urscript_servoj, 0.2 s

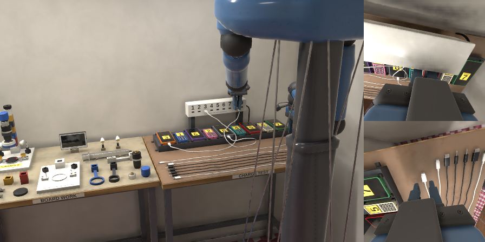R joints 2 -7 117 0 -109 88, 381 -226 891, 0 -1 -100, -100 0 0, 26. L joints -23 47 49 0 -96 23, 638 -27 963, 0 0 -100, -1 -100 0, 15. Torso joints 744. Base. Camera -1218 745 1608, 91 -23 -34, -25 -97 -3
servoj([0.0290, -0.1293, 2.0351, -0.0053, -1.9047, 1.5355]) # right
rq_move(185) # right
servoj([-0.4099, 0.8214, 0.8560, -0.0014, -1.6769, 0.4002]) # left
rq_move(215) # left
set_torso([0.744])
set_base([0.000, 0.000, 0.0000])

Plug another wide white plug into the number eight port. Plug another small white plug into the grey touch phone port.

servoj([0.0288, -0.1321, 2.0393, -0.0054, -1.9047, 1.5357]) # right
rq_move(184) # right
servoj([-0.4123, 0.7946, 0.9153, 0.0004, -1.7022, 0.4027]) # left
rq_move(255) # left
set_base([0.001, 0.000, 0.0000])
